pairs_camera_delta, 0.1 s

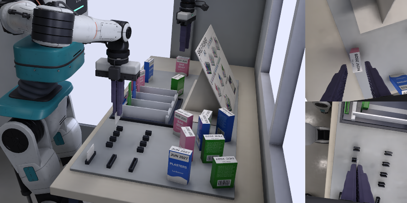R -112 30 1186, -5 91 41, 97 13 -18, 2. L 146 -251 1710, -4 91 42, -41 37 -84, 42. Base. Camera 632, 5 -91 -42

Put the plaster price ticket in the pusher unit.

R: position x=-15 y=-24 z=+52 rotation rx=+0.5 ry=+0.0 rz=+0.2 grip=-2 | L: position x=+0 y=+0 z=+0 | base forward=+0 left=+0 turn_left=+0.0
